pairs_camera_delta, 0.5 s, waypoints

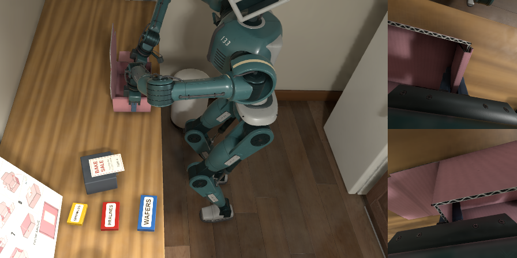R -287 -269 1773, -50 58 64, 8 77 -64, 3. L -255 -91 1619, -17 64 75, 9 77 -64, 9. Base. Camera 1227, 10 -64 -76

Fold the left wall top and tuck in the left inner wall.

R: position x=+0 y=+1 z=+9 rotation rx=+0.6 ry=+0.2 rz=+0.1 grip=-2 | L: position x=-5 y=+3 z=-2 rotation rx=-1.2 ry=-13.9 rz=+10.7 grip=-1 | base forward=+0 left=+0 turn_left=+0.0
